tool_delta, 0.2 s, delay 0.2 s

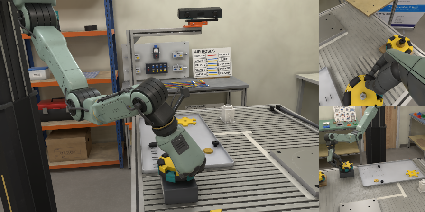R 71 393 669, 7 77 63, 56 50 -66, 7, tips 21 37 148, 21 72 150, 9 54 76, -14 51 67. Base. Camera 517, -1 30 95, 100 4 0

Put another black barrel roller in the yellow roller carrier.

R500503505496485508493t502512497i502489497m500499501r500499501 B500500500
